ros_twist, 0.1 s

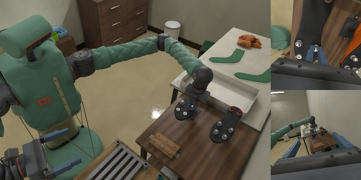R 621 -82 406, 17 98 -7, 98 -17 9, 110. L 677 532 172, 0 0 -100, 98 19 0, 15. Camera 969 -133 928, -54 48 -70, 66 75 1

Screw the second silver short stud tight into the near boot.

right_twist: {linear: {x: 0.000, y: 0.000, z: 0.000}, angular: {x: 0.00, y: 0.00, z: 0.00}}
right_gripper: {position: 0.110}
left_twist: {linear: {x: -0.001, y: -0.001, z: 0.000}, angular: {x: 0.05, y: -0.03, z: -2.03}}
left_gripper: {position: 0.007}
